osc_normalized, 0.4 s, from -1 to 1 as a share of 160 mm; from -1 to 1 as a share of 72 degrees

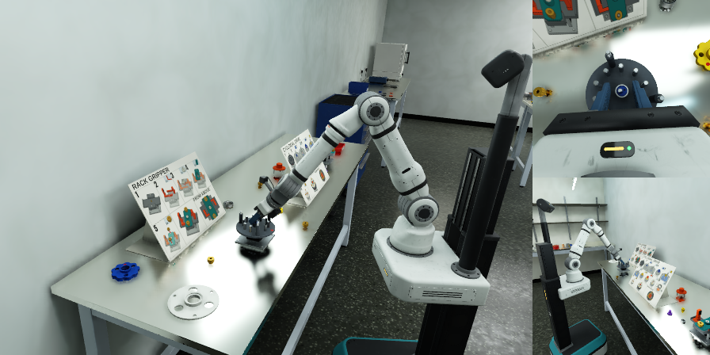R 636 -61 89, 51 -35 -78, -56 -83 0, 39. Base. Camera 589 1224 763, 1 -93 -36, -100 -3 4

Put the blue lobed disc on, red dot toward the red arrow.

[-0.044, -0.169, 0.322, 0.003, 0.005, -0.032, 0.16, 0.000, 0.000, 0.000]
